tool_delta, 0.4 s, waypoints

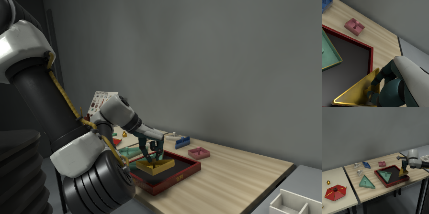R -51 296 697, 2 100 2, 93 -2 37, 4, tips 16 33 124, 16 58 126, 7 45 63, -10 43 56, -22 42 51. Base. Camera 408, -2 17 99, 100 9 0

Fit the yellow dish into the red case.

R500500520500500500496t501512496i502487495m500500500r501499501l501499500 B500500500
